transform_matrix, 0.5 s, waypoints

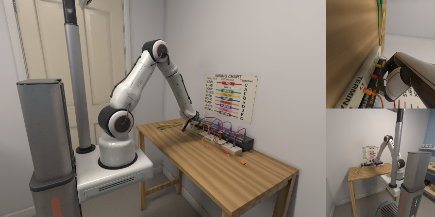R 731 202 69, 84 -8 -53, 10 99 1, 0, tips 23 57 154, 27 76 156, 9 62 94, -14 58 84, -30 58 76. Base. Camera -81 -642 472, 48 84 -24, 87 -50 1
matrix: -0.529 0.100 0.843 0.731 0.057 0.995 -0.082 0.202 -0.847 0.005 -0.532 0.069; gripper: 0.000; thumb: 0.023 0.057 0.154; index: 0.027 0.076 0.156; middle: 0.009 0.062 0.094; ring: -0.014 0.058 0.084; little: -0.030 0.058 0.076
base: 0.000 0.000 0.000

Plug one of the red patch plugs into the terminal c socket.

matrix: -0.532 0.101 0.841 0.730 0.057 0.995 -0.084 0.201 -0.845 0.004 -0.535 0.055; thumb: 0.027 0.077 0.143; index: 0.030 0.056 0.144; middle: 0.009 0.063 0.089; ring: -0.015 0.060 0.080; little: -0.030 0.059 0.073
